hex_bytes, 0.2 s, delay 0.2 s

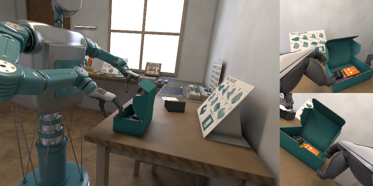R -101 274 678, 27 96 10, 93 -23 -28, 52, tips 15 13 124, 22 80 125, 4 81 125. L -24 201 892, -2 77 -63, -96 15 22, 52, tips 15 -13 124, 21 -80 126, 4 -80 125. Base. Camera 1152, 2 23 97, 100 -8 0

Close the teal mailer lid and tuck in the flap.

8008008008008008007A18008008008008008008008008009A37226987EA8467ED744800800800800800800800800800800800800
